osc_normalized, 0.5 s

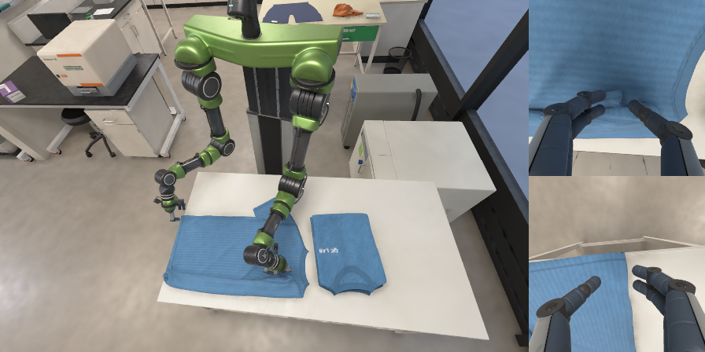R 464 -324 883, 0 0 -100, -97 -25 0, 43, tips 0 -31 146, 12 29 147, -12 30 147. L 561 237 852, 0 0 -100, -25 97 0, 31, tips 0 24 145, 12 -23 146, -12 -23 146. Base. Camera 775 346 1960, -50 -25 -83, -34 94 -8

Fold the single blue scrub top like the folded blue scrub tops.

[0.000, 0.000, 0.000, 0.000, 0.000, 0.000, 0.31, 0.000, 0.000, 0.000, 0.000, 0.000, 0.000, 0.000, 0.000, 0.000, -0.004, 0.000, -0.050, 0.000, 0.000, 0.000, 0.52, 0.000, 0.000, 0.000, 0.000, 0.000, 0.000, 0.000, 0.000, 0.000, 0.000, 0.000, 0.000]
